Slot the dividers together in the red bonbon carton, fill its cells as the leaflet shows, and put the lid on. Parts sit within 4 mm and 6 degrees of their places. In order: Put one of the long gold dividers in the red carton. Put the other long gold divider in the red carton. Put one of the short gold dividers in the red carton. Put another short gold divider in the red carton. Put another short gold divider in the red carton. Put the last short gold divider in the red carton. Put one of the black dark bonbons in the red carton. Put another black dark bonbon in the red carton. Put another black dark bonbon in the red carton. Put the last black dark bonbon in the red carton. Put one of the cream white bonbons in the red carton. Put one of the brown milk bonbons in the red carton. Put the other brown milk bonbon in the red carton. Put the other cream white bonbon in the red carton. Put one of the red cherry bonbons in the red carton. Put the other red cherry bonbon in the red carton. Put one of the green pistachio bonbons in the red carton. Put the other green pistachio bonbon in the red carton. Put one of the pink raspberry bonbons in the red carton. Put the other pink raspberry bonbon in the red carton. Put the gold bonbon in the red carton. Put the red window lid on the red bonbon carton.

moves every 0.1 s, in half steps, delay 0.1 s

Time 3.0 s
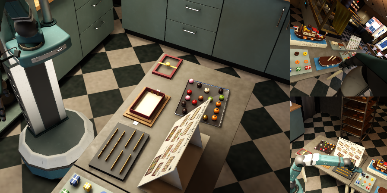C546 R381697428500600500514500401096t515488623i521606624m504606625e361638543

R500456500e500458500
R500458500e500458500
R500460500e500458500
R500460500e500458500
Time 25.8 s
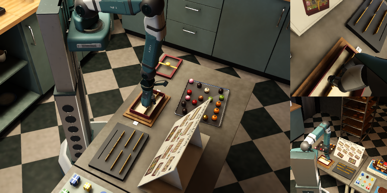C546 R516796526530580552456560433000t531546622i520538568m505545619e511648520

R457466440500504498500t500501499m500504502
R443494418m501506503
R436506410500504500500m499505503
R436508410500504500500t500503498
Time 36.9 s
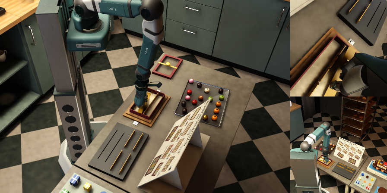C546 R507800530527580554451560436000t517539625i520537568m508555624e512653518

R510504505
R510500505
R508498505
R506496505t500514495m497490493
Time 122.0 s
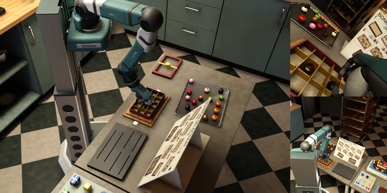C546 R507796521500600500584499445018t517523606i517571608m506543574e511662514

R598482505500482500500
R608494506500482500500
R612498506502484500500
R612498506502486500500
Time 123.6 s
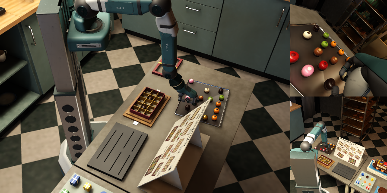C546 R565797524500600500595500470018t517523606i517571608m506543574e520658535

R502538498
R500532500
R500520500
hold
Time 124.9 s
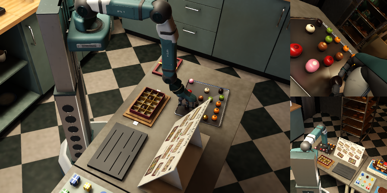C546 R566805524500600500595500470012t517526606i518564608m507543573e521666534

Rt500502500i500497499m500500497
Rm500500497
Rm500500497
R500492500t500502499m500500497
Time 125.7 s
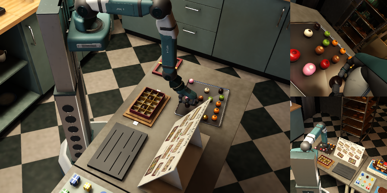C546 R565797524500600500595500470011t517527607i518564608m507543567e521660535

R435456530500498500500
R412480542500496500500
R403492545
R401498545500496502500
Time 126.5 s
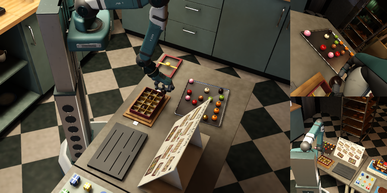C546 R531789539501600500597499474011t517527606i518564608m507543567e519649538

R485524509
R496526502500500502500
R500526500
R502524502
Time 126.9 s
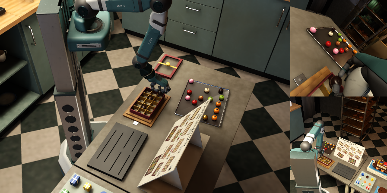C546 R528794541500600500597500474011t517527606i518564608m507543567e521655539

R504520504500498500500
R504512504
R502504502
hold
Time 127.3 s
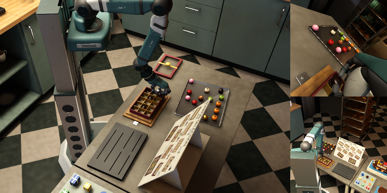C546 R529797541500600500597500475011t517527606i518564608m507543567e522659539

hold
Rt500501499i501498499
Rt501500500i500499500
Rt500498500i500502500
Rt499495502i499505500
Rt499496500i499506500m500500502
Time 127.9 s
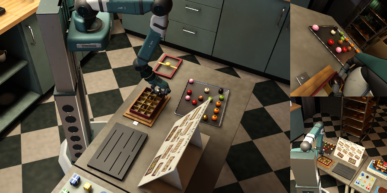C546 R529798541500600500597500475012t518527606i518564608m507543567e522660539

Rm500500504
Rm500500505
Rm500500505
R500492500
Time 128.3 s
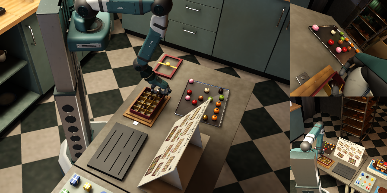C546 R529798541500600500597500475018t517523607i517570608m507543570e522659539

R500476500
R518466502500498500500
R550466507500494500500
R577476513500490500500m500500501
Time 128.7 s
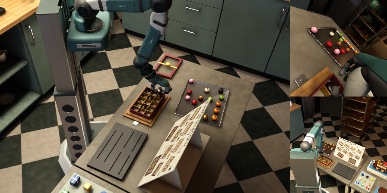C546 R529794541500600500597500475018t517523606i517570608m507543574e521655540

R597490517500490500500
R605498518500490500500
R607500518500490500500
R605500518500492500500
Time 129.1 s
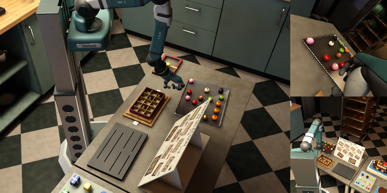C546 R549790545500600500599500483018t517523606i517570608m507543574e521650546

R605500520500492500500
R605500520500492498500
R605500520500494498500
R605502520500494498500
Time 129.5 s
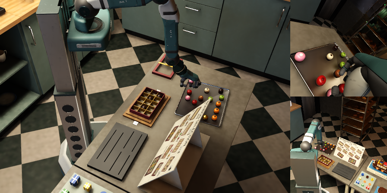C546 R572791549500600500599500489018t517523606i517570608m507543574e523652551

R605500518500494498500
R605500518500496500500
R605500518500496500500
R603502518500496498500
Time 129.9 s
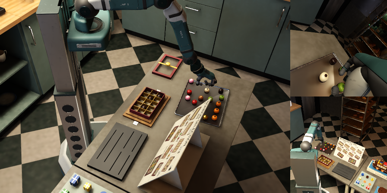C546 R595791553499600500600501493018t517523606i517570608m507543574e525661554

R601506517500496498500
R579516511
R542530506
R512530501
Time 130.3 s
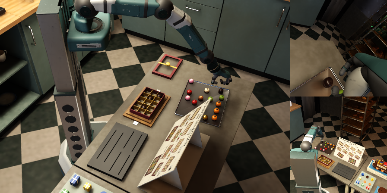C546 R615793556499600500600501496018t517523606i517570608m507543574e526676556

R502518502
hold
hold
hold
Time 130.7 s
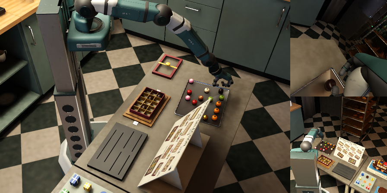C546 R617797557500600500600500496018t517523606i517570608m507543574e525683557

hold
hold
R500498496
hold
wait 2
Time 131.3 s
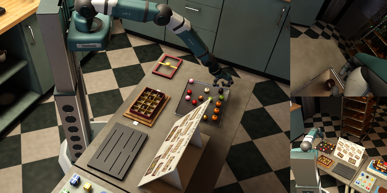C546 R617797556500600500600500496018t517523606i517570608m507543574e525682557

R500518500
R502534500
R502540500
R500534500
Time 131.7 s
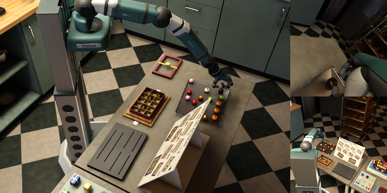C546 R617800556500600500600500496018t517523606i517570608m507543574e524687557

R500520500
R500506500
hold
hold
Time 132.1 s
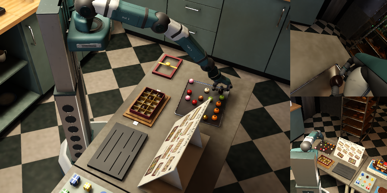C546 R617805556500600500600500496018t517523606i517570608m507543574e523693557

R500500502t501506500i501494500
Rt500505500i500498499
Rt500503499i501497498m500500498
Rt500507500i501495500m499500500
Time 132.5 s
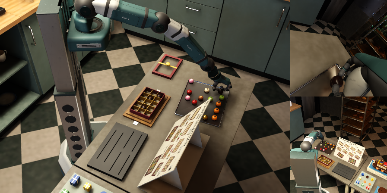C546 R617805557500600500600500496013t518527607i517567608m507543574e523693557

Ri500496501
Rt500499500i500501500m500500501
Ri500499498m500500499
Rt500499498i500497498m501500497
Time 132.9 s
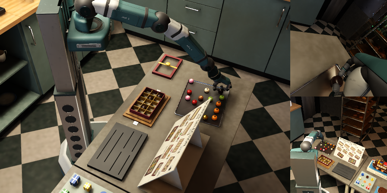C546 R617805557500600500600500496011t517529607i517567608m506543574e523693557

Rt500501499i500496499
R500500498m500500497
Rt500503500m500500497
Rt500503499m500500497
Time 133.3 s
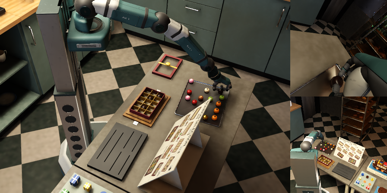C546 R617805556500600500600500496011t517528606i518565607m506543571e523693557

R500498500m500500497
R500482500
R498462500
R488434497t500502499m500501499
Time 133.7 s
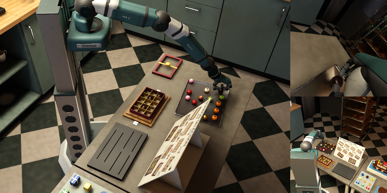C546 R617802556500600500600500496011t517528606i517565608m506543567e524691557

R473422491
R442442480500504500500
R408476471500506500500
R393492468500508502500
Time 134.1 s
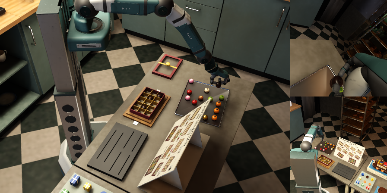C546 R608790554501600500600499494011t517528606i517565608m506544567e525670555

R391498466500508502500
R391500466500508502500
R391500464500510502500
R391500464500510502500
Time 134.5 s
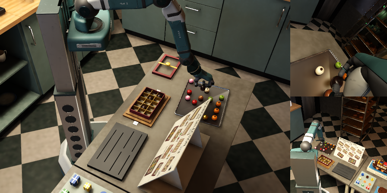C546 R585789546501600500599499488011t517528606i517565608m506544567e523656551

R389500462500512502500
R391500462500512502500
R393500464500512502500
R391500464500514502500
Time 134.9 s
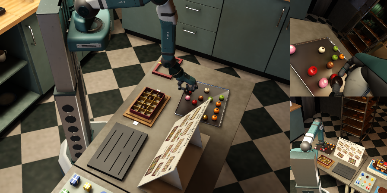C546 R562789539501600500598499479011t517528606i517565607m506544567e521649544

R391500464500516502500
R391500464500518502500
R391500462500518500500
R391500464500520500500
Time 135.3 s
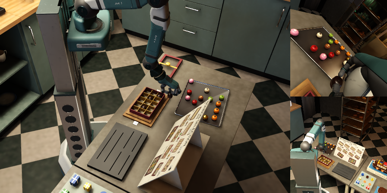C546 R541788532500600500595500469011t517528606i517565607m506544567e518648536

R391500464500522502500
R391500462500524502500
R391500462500528500500
R391500462500530500500
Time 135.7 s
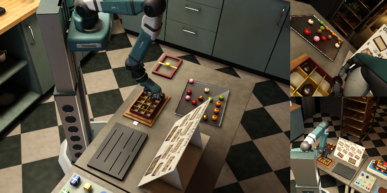C546 R518788525500600500589500454011t517528606i517565607m506544567e514651523

R395504464500532502500
R416510472500526502500
R444514481498518500500
R471520489498510500500
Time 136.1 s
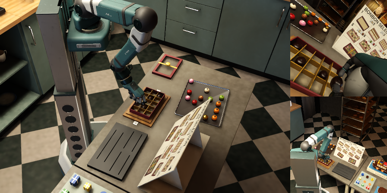C546 R497789518500600500577500436011t517528606i517565607m506544567e505658507

R488526495
R498528496i501496499
R500526498
R502522500
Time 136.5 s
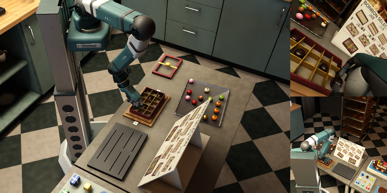C546 R494795516500600500574499433011t517528606i518565608m506544567e503665503

R504516502500498500500
hold
hold
hold
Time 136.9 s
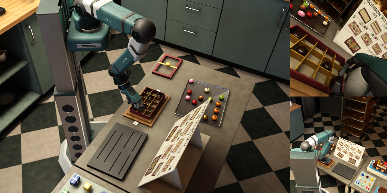C546 R494798517500600500574500433011t517528606i518565608m506544567e504669503

hold
hold
R500500502
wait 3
Rt500501500i500498499
Rt500499500i500499500
Rt500498500i500502500
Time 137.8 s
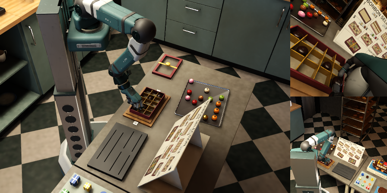C546 R494798517500600500574500433011t517528607i518565608m506544567e504669503

Rt500495501i500505500
Rt499496500i499506500m500500502
Rm500499504
Rm500500505
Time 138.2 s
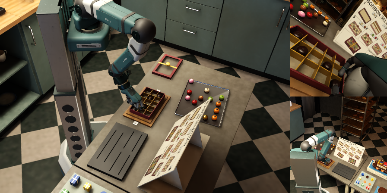C546 R494798517500600500574500433017t517524607i518569608m506544567e504669503

Rm500500505
R500490500
R500472500m500500502
R520464506500492500500m500500501
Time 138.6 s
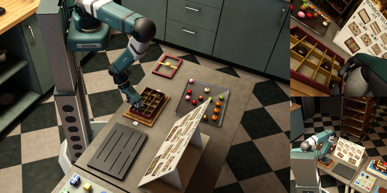C546 R494796517500600500574500433019t516523607i517571608m506544573e504668503

R556468519500480500500m500500501
R585480532500470500500
R603492540500468500500
R607498542502468500500
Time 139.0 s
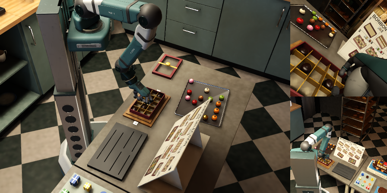C546 R507790521500600499584499446019t516523607i517571608m506544574e509658512

R609500542502470500500
R609500542500474500500
R610500544500476498500
R608500546500478498500
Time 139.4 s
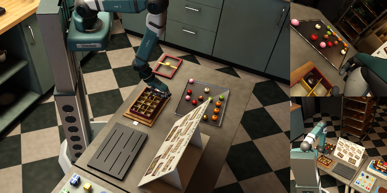C546 R530791530500600500594500465019t516523607i517571608m506544574e517652529

R608500544500480500500
R609500542500482500500
R608500544500484500500
R606500544502486500500
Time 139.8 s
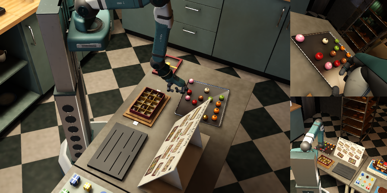C546 R553791539500600499598500479019t516523607i517571608m506544574e520650541

R606500544500488498500
R609500540500488498500
R607500540500488498500
R607500542500490498500
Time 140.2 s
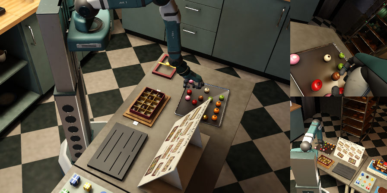C546 R576791548500600500599500489019t516523607i517571608m506544574e523653550

R605504542500490500500
R583514532500492500500
R546530518
R515532507
